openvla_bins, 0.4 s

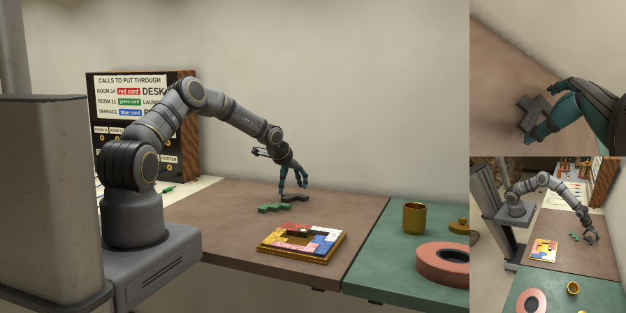R 184 101 1393, 3 98 22, 79 -16 60, 81, tips 12 -11 103, 20 88 105, 5 90 105. Base. Camera 1302, -3 -98 -21

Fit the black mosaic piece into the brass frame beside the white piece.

128 128 127 128 128 128 255 128 128 128 128 128 128 128 128 128 128 128 128
